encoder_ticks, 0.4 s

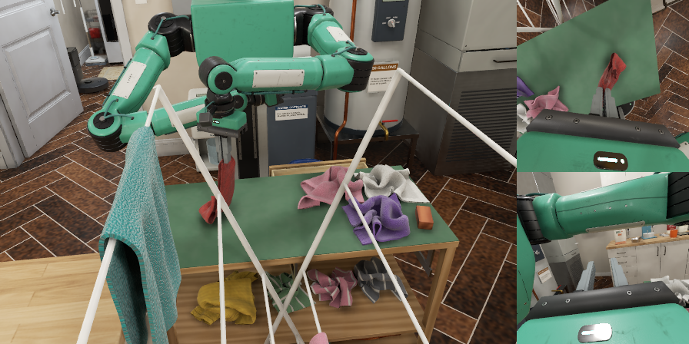R joints 60 27 -89 131 -133 2 -166, 294 151 1091, -19 97 11, 98 19 0, 30. L joints 86 3 -80 76 -96 98 41, 604 -93 1028, -1 -1 -100, -52 -85 1, 3. Torso joints 650. Base. Camera 1498 -81 1531, -85 7 -53, 10 99 -4
2731,2358,1041,3541,540,2066,160,30,3028,2084,1138,2915,957,3166,2515,3,650,0,0,2048

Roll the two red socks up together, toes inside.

2721,2349,1081,3534,545,2048,166,30,3100,2081,1146,2922,1026,3195,2476,3,651,0,0,2048
